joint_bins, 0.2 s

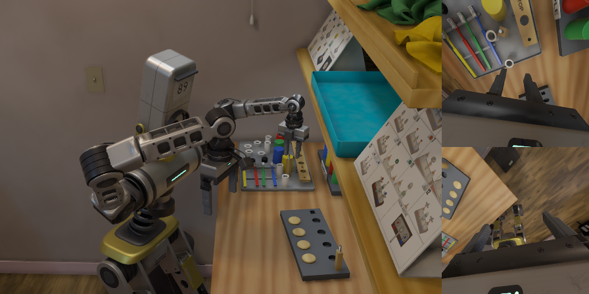R joints 153 33 -119 91 -40 101 -131, 367 -167 1231, 0 0 -100, 0 -100 0, 110. L joints 97 108 -81 103 -89 105 -99, 252 554 1001, 0 0 -100, 100 -7 0, 37. Torso joints 386. Base. Camera 936 -1092 1932, -47 76 -46, 85 52 -1

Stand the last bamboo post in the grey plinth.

128 128 128 128 128 128 128 255 123 137 130 106 123 125 112 86 128 128 128 128
